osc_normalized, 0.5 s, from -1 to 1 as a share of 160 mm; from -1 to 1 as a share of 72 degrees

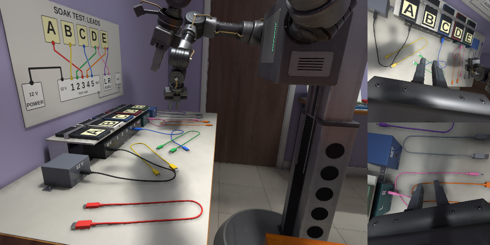R 535 -171 83, 19 -46 -87, -93 -38 0, 25. L 505 235 304, 39 -28 -88, 0 -95 31, 16. Base. Camera 314 873 321, 15 -95 -29, -99 -16 2

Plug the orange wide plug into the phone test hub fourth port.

[-0.241, -0.086, 0.018, 0.003, -0.003, -0.435, 0.55, 0.000, 0.000, 0.000, 0.000, 0.000, 0.000, 0.71, 0.000, 0.000, 0.000]
